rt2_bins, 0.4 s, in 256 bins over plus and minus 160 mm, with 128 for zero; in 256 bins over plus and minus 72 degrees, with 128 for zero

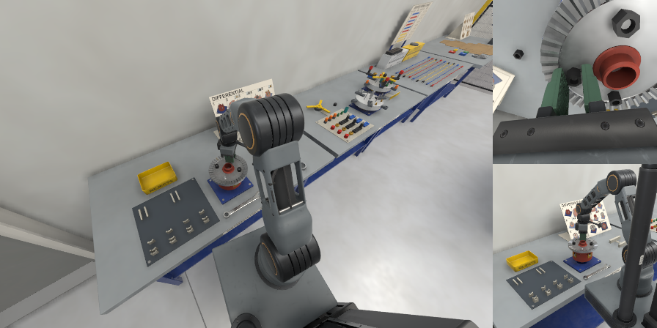R 503 9 997, 1 0 -100, -84 54 -1, 20. Base. Camera 10 137 1564, 58 -25 -77, -39 -92 0

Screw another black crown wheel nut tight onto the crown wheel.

0 128 128 128 128 128 128 255 128 128 128
